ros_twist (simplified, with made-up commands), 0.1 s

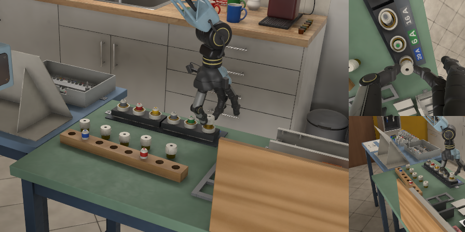R 881 -191 82, 8 -1 -100, 95 -29 8, 27, tips 0 -26 175, 30 95 176, 0 24 177, -30 94 176. Camera -409 -792 742, 79 45 -43, 51 -86 5

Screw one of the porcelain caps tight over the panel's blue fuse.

twist: {linear: {x: 0.000, y: 0.001, z: 0.000}, angular: {x: 0.00, y: 0.00, z: 0.00}}
gripper: {position: 0.013}
thumb: {thumb_x: 0.000, thumb_y: 0.000, thumb_z: 0.000}
index: {index_x: 0.000, index_y: 0.000, index_z: 0.000}
middle: {middle_x: 0.000, middle_y: 0.000, middle_z: 0.000}
ring: {ring_x: 0.000, ring_y: 0.000, ring_z: 0.000}
